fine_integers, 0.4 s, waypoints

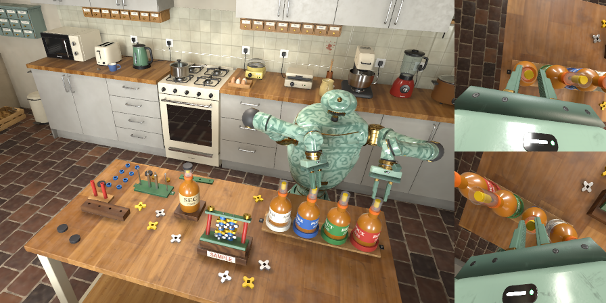R 505 -180 280, 36 14 -92, 39 -92 2, 19. L 580 64 279, 48 -20 -86, -38 -92 0, 33. Base. Camera 1516 -599 1106, -84 3 -54, 2 100 2
50462,-17968,28015,-29579,-6067,-6000,1925,58017,6365,27938,28739,-5724,7987,3253,0,0,0

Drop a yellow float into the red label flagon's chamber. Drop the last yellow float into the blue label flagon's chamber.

50425,-17901,28044,-29561,-6058,-5993,3226,58028,6377,27951,28736,-5723,7992,3235,6,12,1
